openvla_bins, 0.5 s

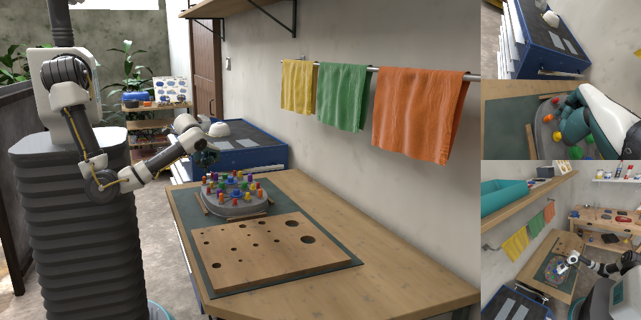R -128 38 1301, 5 93 37, 44 -35 83, 0, tips 21 44 80, 17 52 126, 6 44 75, -10 40 66, -22 39 60. Base. Camera 535, -2 -95 -31

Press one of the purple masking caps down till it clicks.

154 123 134 128 128 128 0 128 128 128 128 127 128 128 128 128 128 128 128 128 128 128 128 128 128
